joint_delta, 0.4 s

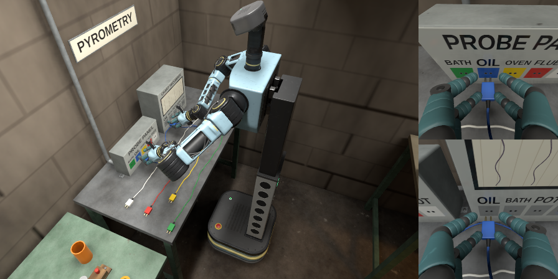R joints 60 24 -111 96 -4 -71 -159, 514 -61 935, 82 1 -58, 0 -100 0, 33, tips 19 -25 131, 19 25 131, -19 18 130, -19 -18 131. L joints 47 57 -97 105 -17 -50 -165, 518 242 934, 82 -1 -57, -1 -100 0, 33, tips 19 25 131, 19 -25 131, -19 -18 130, -19 18 130. Torso joints 868. Base. Camera -180 979 1988, 29 -65 -70, -92 -40 -1

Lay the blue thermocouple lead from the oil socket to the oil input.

R501501501495501506499501i500500500m500477490r500523490 L501496501496500499500501i500500500m500523490r500477490
